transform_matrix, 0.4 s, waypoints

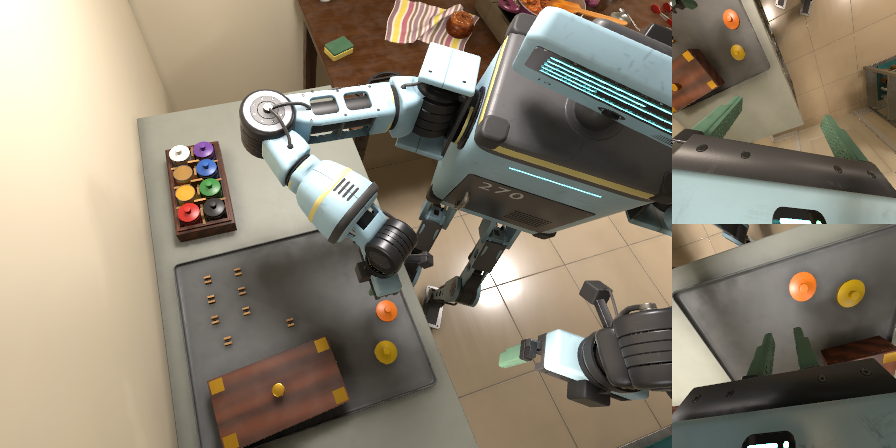R 350 -248 121, 0 -1 -100, 82 58 0, 28. L 480 20 357, 0 0 -100, 0 100 0, 110. Base. Camera 657 -293 946, -45 -8 -89, -32 94 8
right matrix: -0.579 0.815 0.000 0.350 0.815 0.579 -0.007 -0.248 -0.006 -0.004 -1.000 0.121; gripper: 0.028
left matrix: -1.000 -0.003 0.003 0.480 -0.003 1.000 -0.005 0.020 -0.003 -0.005 -1.000 0.357; gripper: 0.110
base: 0.000 0.000 0.000

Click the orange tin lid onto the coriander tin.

right matrix: -0.580 0.815 0.001 0.364 0.815 0.580 -0.002 -0.192 -0.002 0.000 -1.000 0.077
left matrix: -1.000 -0.003 0.002 0.480 -0.003 1.000 -0.005 0.020 -0.002 -0.005 -1.000 0.356
